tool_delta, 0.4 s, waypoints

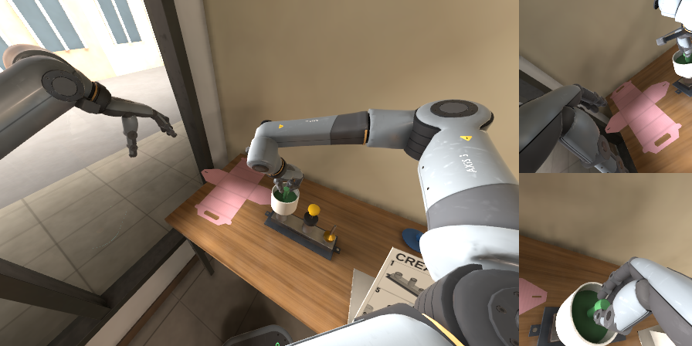R 96 466 415, 2 100 0, 88 -2 47, 15, tips 17 29 123, 25 60 124, 6 62 125, -14 42 57. L -299 270 414, 0 100 1, -52 1 -86, 96, tips 17 13 122, 29 -106 123, 6 -107 125, -18 -107 121. Base. Camera 1505, 0 69 73, 100 0 0

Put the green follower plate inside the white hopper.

R500499533500500500485t501516495i499492497m500492496r500499500 L500500500 B500500500
